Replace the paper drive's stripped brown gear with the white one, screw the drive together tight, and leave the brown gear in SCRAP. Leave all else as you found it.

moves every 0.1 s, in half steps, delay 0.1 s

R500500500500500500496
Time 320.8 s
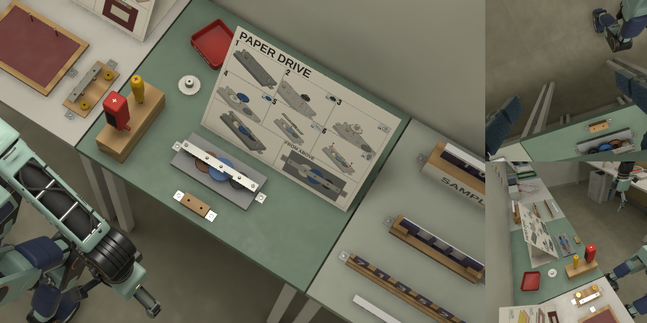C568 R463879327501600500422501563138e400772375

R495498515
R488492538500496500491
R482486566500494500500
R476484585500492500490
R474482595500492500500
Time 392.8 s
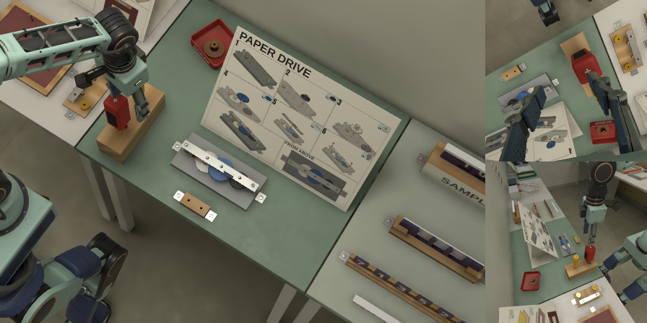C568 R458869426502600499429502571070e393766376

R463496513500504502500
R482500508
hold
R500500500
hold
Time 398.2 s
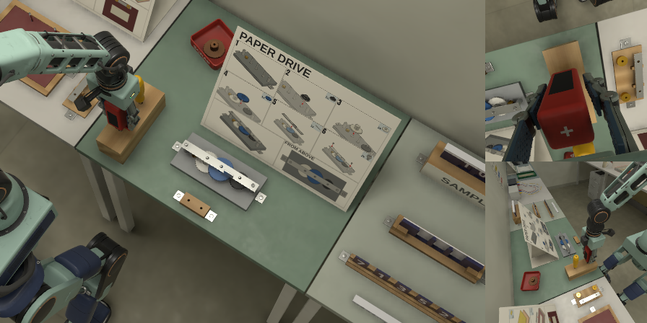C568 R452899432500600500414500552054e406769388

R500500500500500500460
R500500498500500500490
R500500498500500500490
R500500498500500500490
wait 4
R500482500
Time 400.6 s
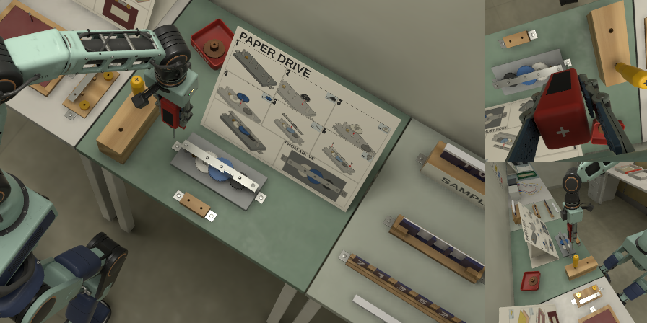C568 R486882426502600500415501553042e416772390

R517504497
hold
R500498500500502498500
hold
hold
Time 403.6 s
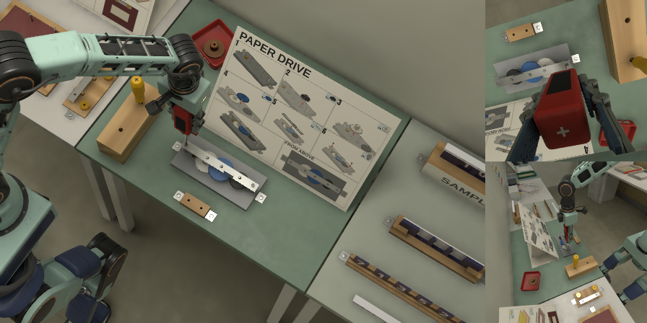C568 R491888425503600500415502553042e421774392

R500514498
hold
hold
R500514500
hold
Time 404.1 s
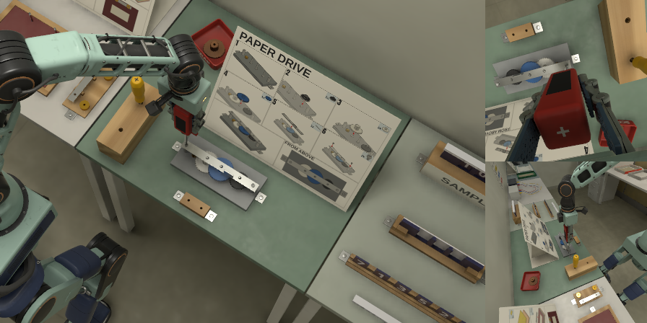C568 R491888425503600500415502553042e422774392

R500514500
hold
hold
R500514498
hold
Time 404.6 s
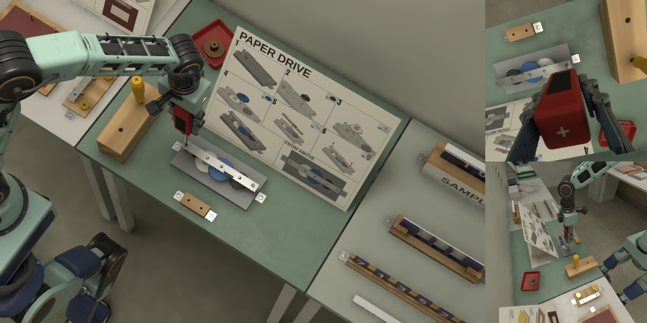C568 R491889425503600500415502553042e422774393

R500514498
hold
hold
hold
hold
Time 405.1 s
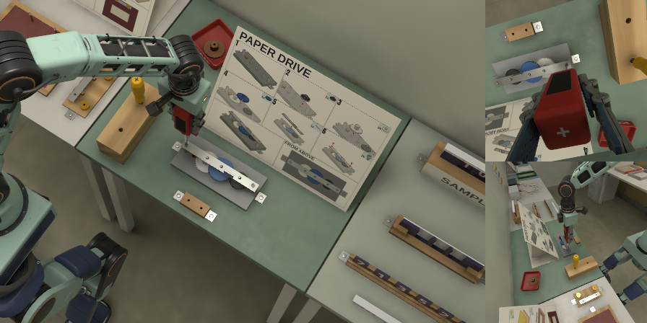C568 R491889425503600500415502552042e422774393

hold
hold
hold
hold
hold
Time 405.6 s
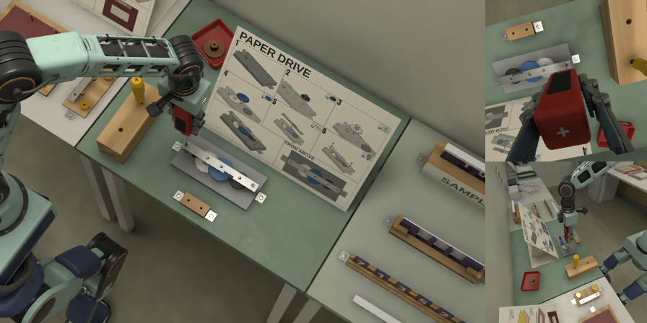C568 R491889425503600500414502551042e422774392

hold
hold
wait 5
R500506500500498500500
R500496500500494500500
R500482500
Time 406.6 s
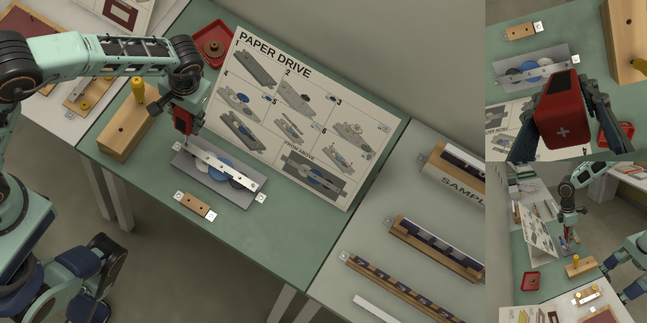C568 R491889425502600500414502550042e422774392

R502466498
R514452491
R530452482
R549468469500502500500
R566490459
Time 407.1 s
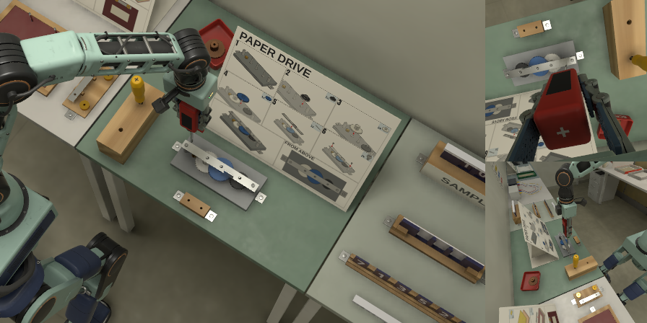C568 R495879422503600500413502550042e420773390

R577504453500502500500
R580510449
R580510447500502498500
R580510449
R575510452500502498500
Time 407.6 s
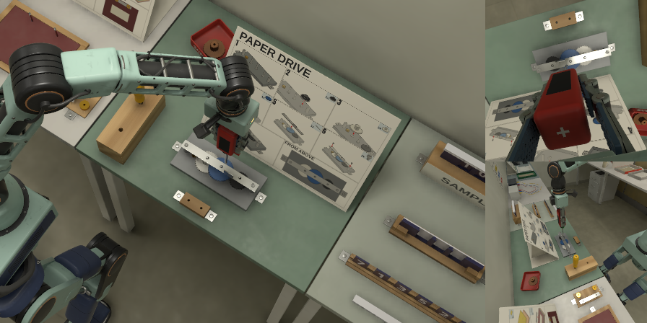C568 R517880409502600500414502552042e434779390

R568512457
R549512469
R533510480
R514502493
R503498496
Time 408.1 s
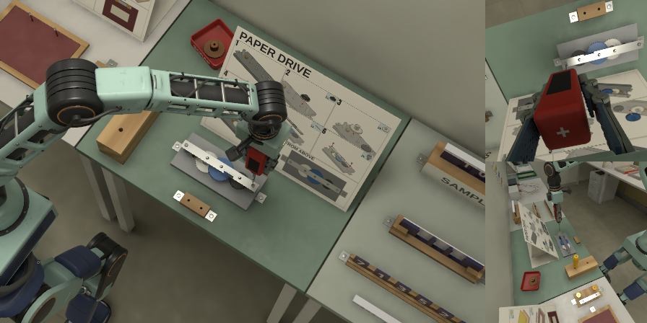C568 R531884400502600500415502552042e446788389

hold
R500498500500502500500
hold
hold
R500500502
R500506500
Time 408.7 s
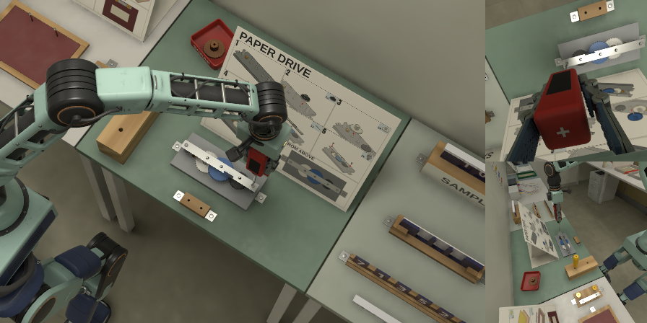C568 R531884400503600500415502553042e446788388

R498514500
R498516500
R500514500
R500512500
R500512500
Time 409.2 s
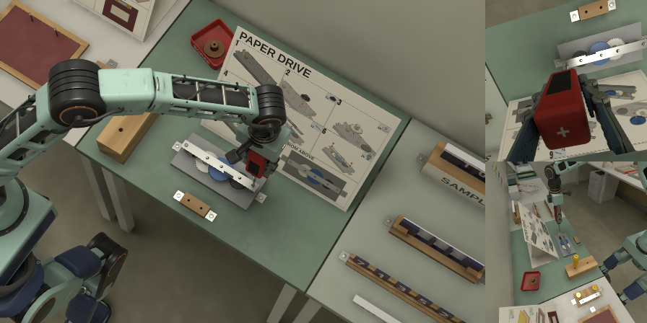C568 R531887400503600500415502553042e447789389

R500514500
R500516500
hold
hold
hold
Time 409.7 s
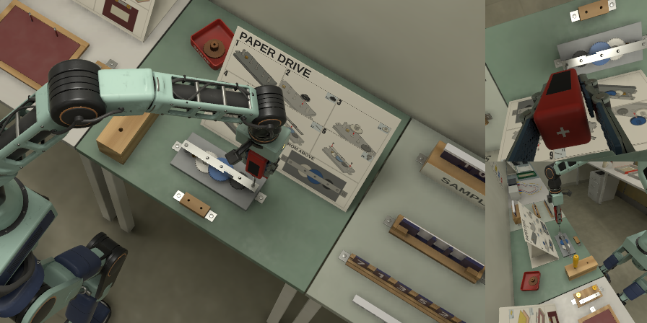C568 R531887400503600500415502553042e448789389

hold
hold
R500514500
R500516500
hold
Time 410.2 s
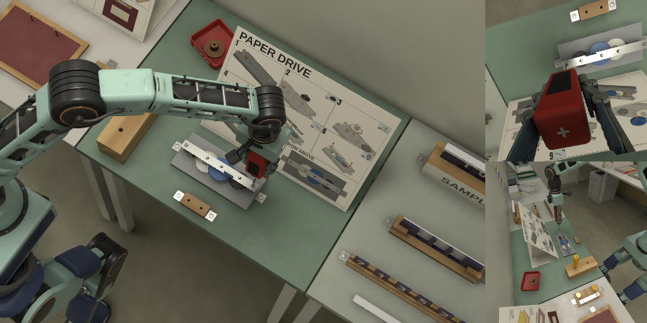C568 R531888400503600500415502553042e448789389

hold
R500516500
hold
R500518500
hold
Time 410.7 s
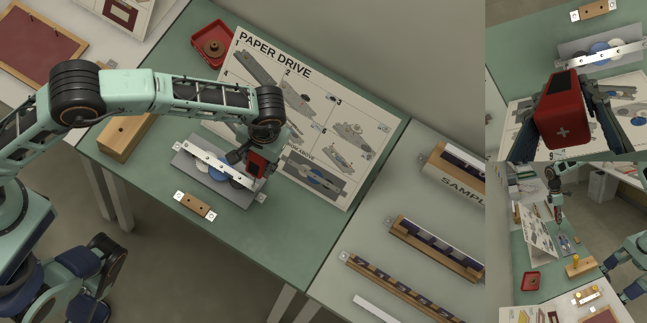C568 R531888400503600500415502553042e448789389

hold
R500516500
hold
R500516500
hold
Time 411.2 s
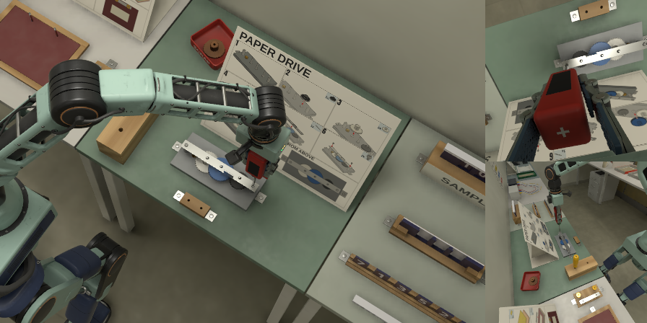C568 R531888400503600500415502553042e448789389

R500516500
hold
R500518500
hold
hold
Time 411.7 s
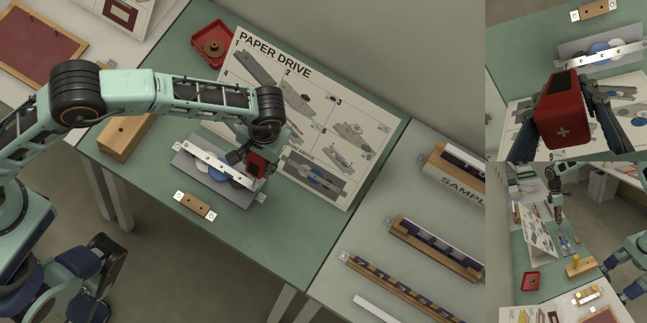C568 R531888400503600500415502553042e448789389

hold
hold
hold
hold
R500516500
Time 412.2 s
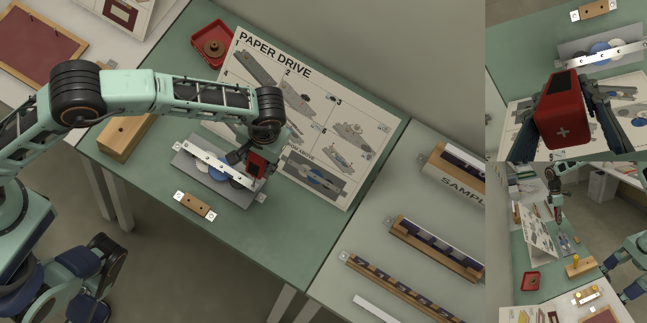C568 R531888400503600500415502553042e448789389

hold
R500518500
hold
hold
hold
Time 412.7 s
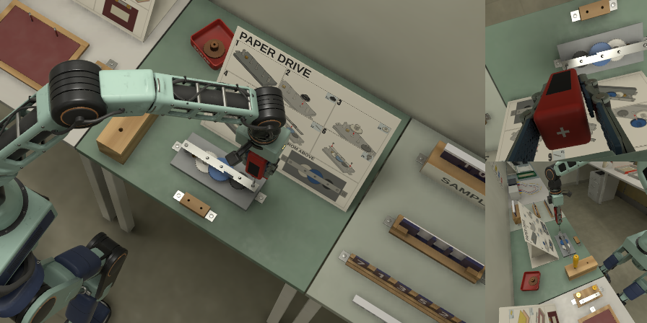C568 R531888400503600500414502552042e448789389

hold
R502516500
hold
hold
R500518500
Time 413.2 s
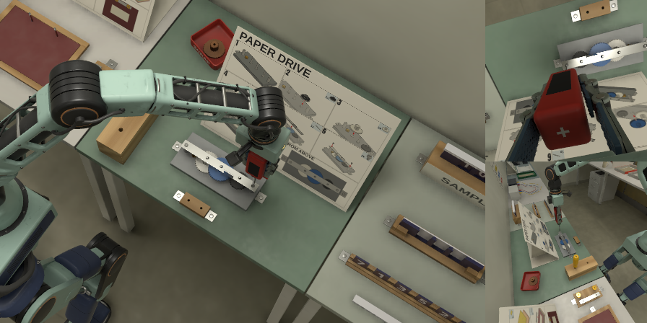C568 R531888400503600500414502551042e448789389

hold
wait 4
R500508500500498500500
R500498500500494500500
R500484502
R495466503
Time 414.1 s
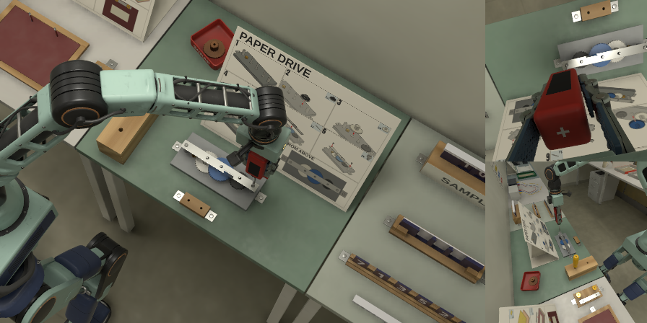C568 R531888400502600500413502549042e448789389

R480448508
R460448514
R438466524
R418484532
R409494536500502502500
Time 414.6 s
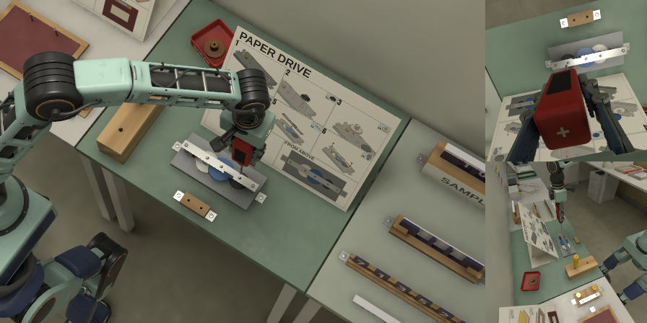C568 R520878404503600500413503549042e438782388

R406494538
R407496536500502502500
R404496537
R406496538
R406496538500502502500
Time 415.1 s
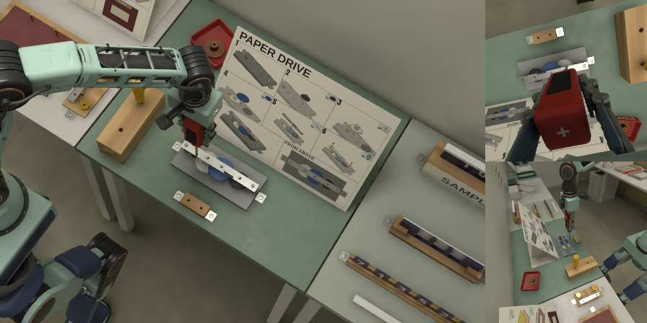C568 R494878415503600500414503551042e419772387

R407496536
R407496536
R407496536
R406496538500502502500
R413496535
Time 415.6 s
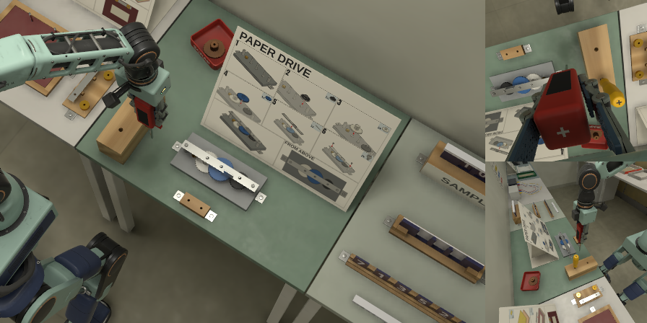C568 R468877425504600500414503552042e403767382

R418498532
R436498523
R460498516
R482498508
hold
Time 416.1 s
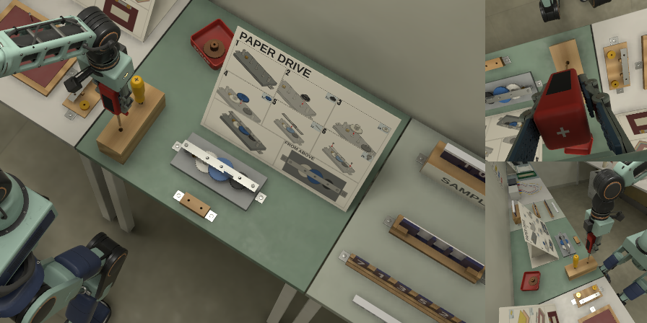C568 R451877431503600500415503552042e394766378

hold
hold
R502514498500502500500
R502528498
R502530498
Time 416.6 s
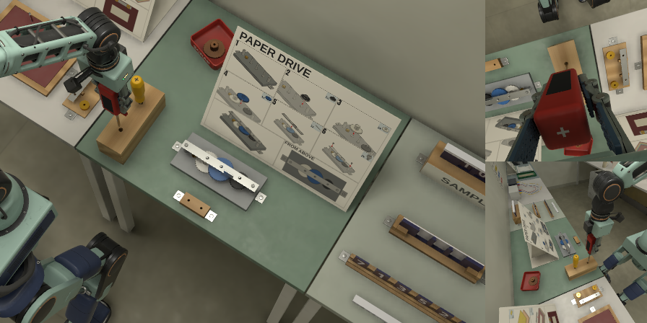C568 R451879431502600500415502553042e394766378

R500524498
R498524500502500498500
R498526500
R498536500
R500548500
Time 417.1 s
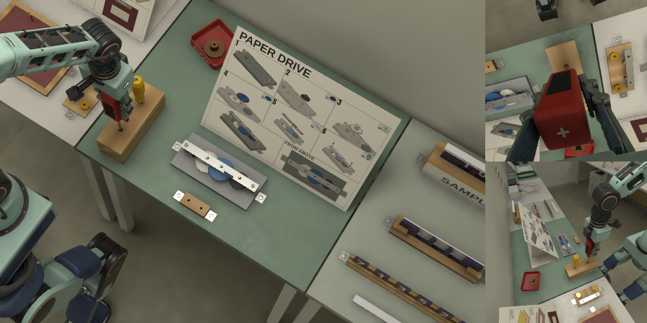C568 R451887431503600501415502553042e397767381

R500546500
R500538500
R500526500
R498516500
R498506500
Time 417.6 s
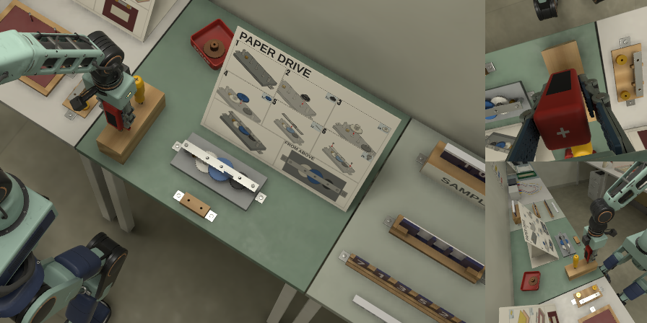C568 R452898431503600501415502553042e404768387

R500500500
R500498500
hold
R500500500500502500515
hold
hold
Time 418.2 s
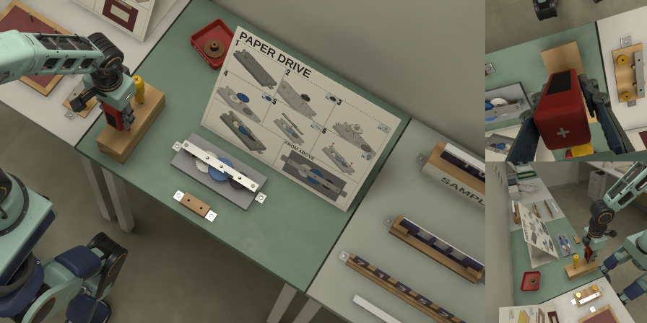C568 R451899431503600501416502554046e404768387

hold
hold
hold
R500478500
R500454500500500500504
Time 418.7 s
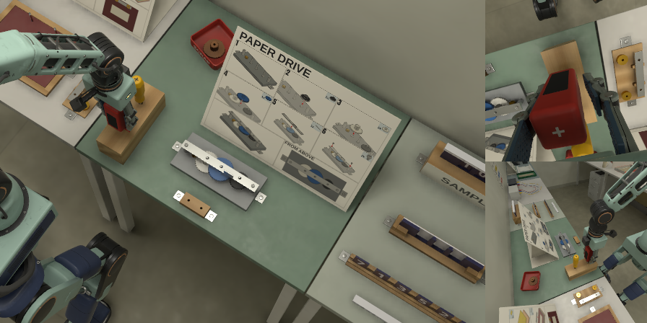C568 R452897431503600501416502554057e403768386

R500432500
R500424500500500502505
R502416500
R502414500
R502418502
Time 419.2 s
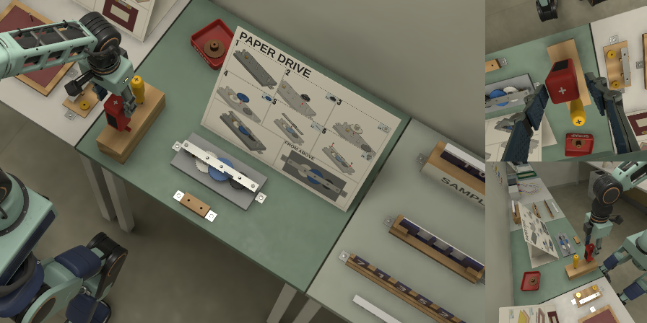C568 R452878431503600501416502554063e395766379

R502426502
R502442500
R500460500498498500503
R500482500
R500496500500500500500
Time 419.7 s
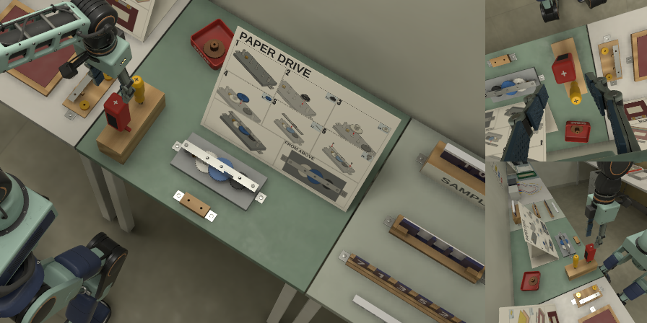C568 R452862431503600501415502553065e389766374

hold
hold
hold
hold
hold
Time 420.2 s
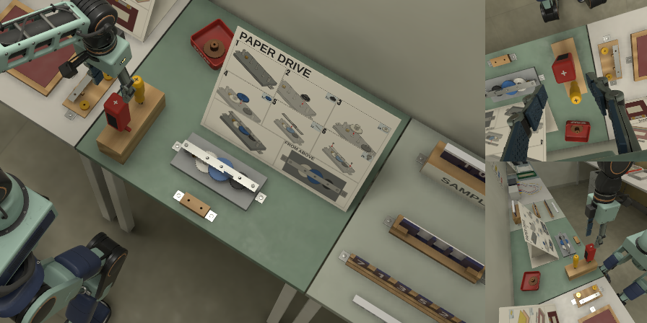C568 R452862431503600501415502553066e389766373

hold
hold
hold
hold
hold
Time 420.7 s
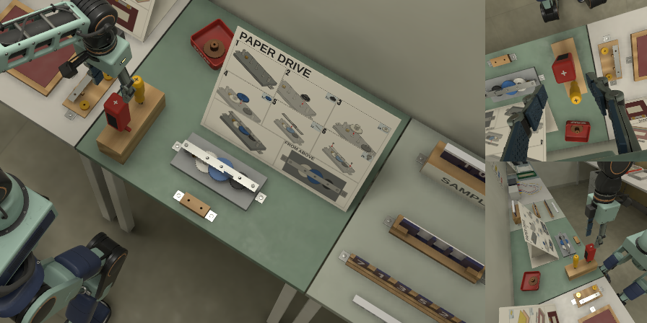C568 R452862431503600501415502553066e389766373

done
